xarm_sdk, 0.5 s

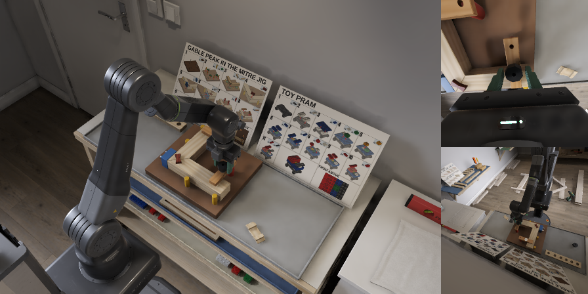R 526 -107 134, 0 0 -100, -2 -100 0, 46. Base. Camera -173 -611 1226, 53 39 -75, 59 -80 0
arm.set_servo_cartesian([526.4, -107.1, 133.6, -179.8, 0.0, -1.1])
arm.set_gripper_position(356)
base.move(0.0, 0.0, 0.0)

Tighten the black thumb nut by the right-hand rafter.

arm.set_servo_cartesian([526.3, -106.5, 134.3, -180.1, -0.1, 58.7])
base.move(0.0, -0.1, 0.0)
